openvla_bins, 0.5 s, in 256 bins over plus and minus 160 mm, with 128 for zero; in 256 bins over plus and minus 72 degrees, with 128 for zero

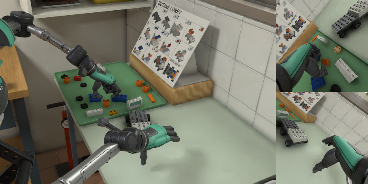R 57 174 932, 20 64 74, 68 -63 37, 96, tips 15 -12 123, 21 106 124, 4 106 125, -13 107 122, -28 104 102. L -129 28 1239, -1 87 50, -99 8 -15, 18, tips 17 -24 106, 17 -70 107, 6 -43 75, -10 -40 66, -21 -39 60. Base. Camera 674, 1 -87 -49

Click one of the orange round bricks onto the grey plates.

128 128 128 128 128 128 255 128 128 128 128 128 128 128 128 128 128 128 128 128 128 128 127 135 132 128 128 128 47 128 128 128 128 128 128 128 128 128 128 128 128 128 128 127 128 128 128
